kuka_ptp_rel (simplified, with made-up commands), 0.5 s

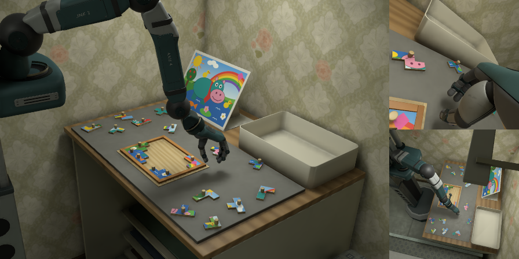R joints 19 66 103 -28 2, 582 -159 66, 3 1 -100, 94 -35 3, 27, tips 15 26 124, 21 68 126, 4 68 126. Torso joints 808. Camera -152 -1271 850, 46 77 -45, 86 -50 2

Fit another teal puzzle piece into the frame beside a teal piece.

PTP_REL {A1 -0.80, A2 10.03, A3 -30.98, A4 22.02, A5 -1.32}
GRIP(27.3)
